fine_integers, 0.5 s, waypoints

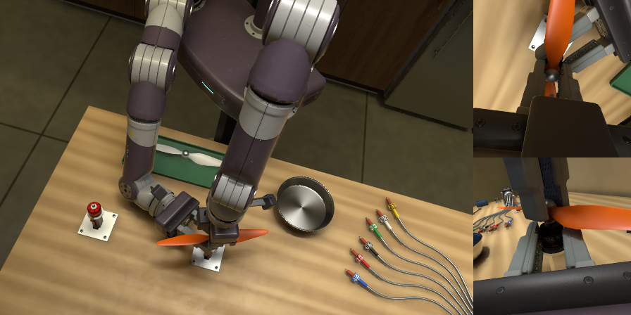R 330 364 935, -26 96 12, 96 26 0, 28. L 329 366 970, 0 0 -100, -51 -86 0, 19. Base. Camera 601 551 1795, -44 -32 -84, -78 59 18
33015,36390,93546,-9345,-12235,-10529,2766,32950,36568,97022,30270,-8299,69,1907,0,0,0

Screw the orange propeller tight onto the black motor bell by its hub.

33020,36446,93534,-9373,-12205,-10479,1766,32986,36538,97027,21756,-22632,31,0,-4,-4,-3
